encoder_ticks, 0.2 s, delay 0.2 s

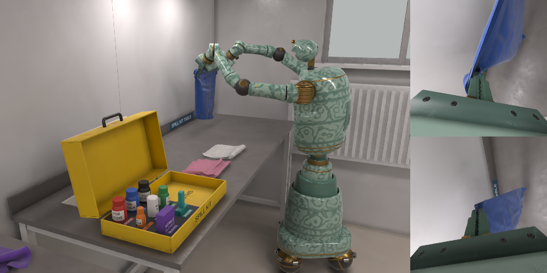R joints 132 13 -111 59 -110 73 -61, 725 -110 393, 73 1 -68, -68 1 -73, 3. L joints 99 17 -35 58 85 -108 -32, 726 181 392, 65 -28 -70, -75 -8 -66, 2. Torso joints 289. Base. Camera -260 2138 667, 41 -86 -30, -90 -43 -1
3551,2193,787,2716,793,2882,1351,3,3179,2236,1649,2707,3018,822,1687,2,289,0,0,2048

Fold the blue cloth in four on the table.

3552,2193,785,2717,791,2883,1353,1,3135,2259,1740,2682,3107,894,1528,0,289,0,0,2048
